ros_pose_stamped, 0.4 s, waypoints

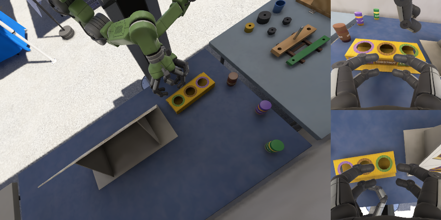R 438 -85 120, 36 -3 -93, -5 -100 1, 42, tips 18 -29 131, 18 29 130, -18 29 131, -18 -29 131. L 387 -13 52, 91 7 -42, 10 -99 5, 27, tips 18 22 131, 18 -22 131, -18 -21 131, -18 21 131. Base. Camera 755 -153 655, -43 0 -90, 49 84 -23
right_pose: {position: {x: 0.4375, y: -0.0851, z: 0.1195}, orientation: {x: 0.983, y: -0.023, z: 0.184, w: 0.010}}
right_gripper: {position: 0.0419}
right_thumb: {thumb_x: 0.0185, thumb_y: -0.0291, thumb_z: 0.1307}
right_index: {index_x: 0.0184, index_y: 0.0288, index_z: 0.1303}
right_middle: {middle_x: -0.0184, middle_y: 0.0288, middle_z: 0.1307}
right_ring: {ring_x: -0.0184, ring_y: -0.0288, ring_z: 0.1308}
left_pose: {position: {x: 0.3870, y: -0.0135, z: 0.0523}, orientation: {x: -0.840, y: -0.055, z: -0.540, w: 0.005}}
left_gripper: {position: 0.0274}
left_thumb: {thumb_x: 0.0181, thumb_y: 0.0218, thumb_z: 0.1308}
left_index: {index_x: 0.0184, index_y: -0.0216, index_z: 0.1306}
left_middle: {middle_x: -0.0184, middle_y: -0.0211, middle_z: 0.1306}
left_ring: {ring_x: -0.0184, ring_y: 0.0215, ring_z: 0.1307}
base: {forward: 0.0000, left: 0.0000, turn_left: 0.000}

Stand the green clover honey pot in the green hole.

right_pose: {position: {x: 0.3936, y: -0.1379, z: 0.1324}, orientation: {x: 0.960, y: -0.108, z: 0.256, w: 0.044}}
right_gripper: {position: 0.0421}
right_thumb: {thumb_x: 0.0185, thumb_y: -0.0297, thumb_z: 0.1310}
right_index: {index_x: 0.0184, index_y: 0.0293, index_z: 0.1304}
right_middle: {middle_x: -0.0184, middle_y: 0.0291, middle_z: 0.1308}
right_ring: {ring_x: -0.0184, ring_y: -0.0289, ring_z: 0.1309}
left_pose: {position: {x: 0.3894, y: 0.0404, z: 0.0848}, orientation: {x: -0.821, y: -0.264, z: -0.497, w: -0.101}}
left_gripper: {position: 0.0289}
left_thumb: {thumb_x: 0.0181, thumb_y: 0.0238, thumb_z: 0.1308}
left_index: {index_x: 0.0184, index_y: -0.0237, index_z: 0.1306}
left_middle: {middle_x: -0.0184, middle_y: -0.0235, middle_z: 0.1306}
left_ring: {ring_x: -0.0184, ring_y: 0.0234, ring_z: 0.1307}
base: {forward: -0.0004, left: -0.0003, turn_left: 0.000}
